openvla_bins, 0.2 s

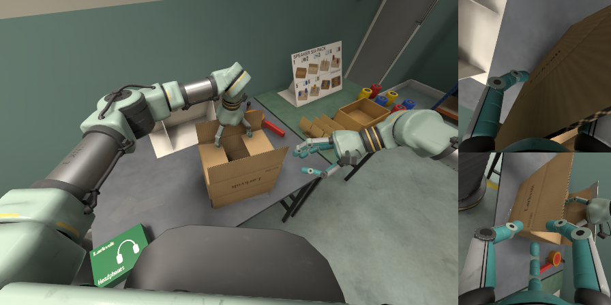R 215 19 529, -75 30 59, -16 -95 29, 44, tips 0 -30 147, 26 15 147, -26 15 147. L -5 -76 697, -8 51 85, 99 10 3, 97, tips 0 87 143, 17 -10 147, -56 -30 148. Base. Head 3 50. Camera 687, 0 -64 -77

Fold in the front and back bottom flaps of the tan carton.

100 133 121 131 128 140 81 128 128 128 128 128 128 128 128 128 128 128 128 128 128 128 172 128 128 128 128 128 128 128 128 128 128 128 128 128 128
